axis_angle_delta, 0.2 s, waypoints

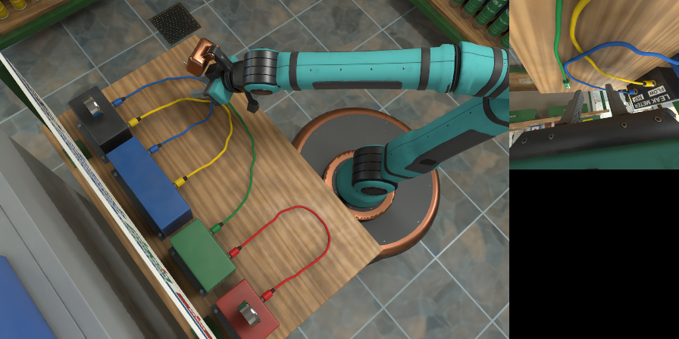R 342 -482 73, 25 -64 -73, 94 34 2, 41. Camera 694 -75 990, -29 -16 -94, -67 74 8

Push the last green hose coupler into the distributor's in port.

position: -3.9 -5.3 -0.6; rotation: -0.05 0.02 -1.00 13.3
